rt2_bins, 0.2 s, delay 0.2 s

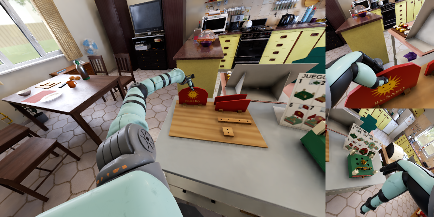R 444 -120 534, 0 0 -100, 100 0 0, 81, tips 13 -10 103, 18 89 104, 3 90 105. L 566 635 156, 39 -32 -87, -64 -77 0, 3, tips 13 -30 104, 18 -45 105, 4 -46 105. Base. Head 64 36. Camera 100 81 574, 27 72 -63, 89 -44 -12

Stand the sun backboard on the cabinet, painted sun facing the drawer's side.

0 128 128 128 128 128 128 0 128 128 128 128 128 128 128 128 128 128 123 147 129 130 131 255 128 128 128 128 128 128 128 128 128 128 128 128 128 128
